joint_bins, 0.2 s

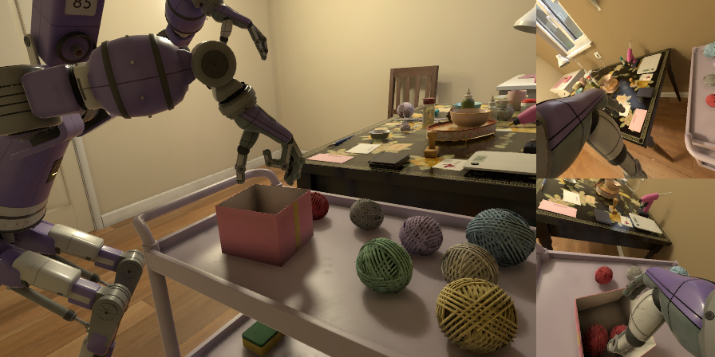R joints -37 114 80 76 99 -67 3, 609 -401 846, -17 8 -98, 98 14 -15, 76, tips 15 2 125, 24 92 126, 7 93 126, -10 40 66. L joints 153 13 -73 75 74 -100 58, 600 -7 1070, 0 0 -100, -100 0 0, 96, tips 15 12 123, 21 -106 124, 4 -106 125, -13 -107 122. Torso joints 223. Camera 573 -1052 1041, 6 95 -29, 99 -9 -9

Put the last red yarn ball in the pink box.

128 142 126 129 108 141 176 202 128 128 128 128 128 128 128 128 128 128 128 128 130 127 129 126 128 127 127 255 128 128 128 128 128 128 128 128 128 128 128 128 126
